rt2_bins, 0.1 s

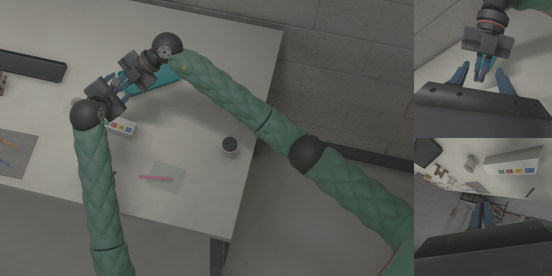R 1054 91 161, 21 80 -57, -83 -16 -53, 7. L 1018 86 218, 49 -68 -55, -83 -16 -54, 59. Camera 54 468 1746, 39 -28 -88, -58 -81 0

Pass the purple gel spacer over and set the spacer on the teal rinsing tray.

0 128 128 128 127 128 129 255 127 130 129 128 128 128 117
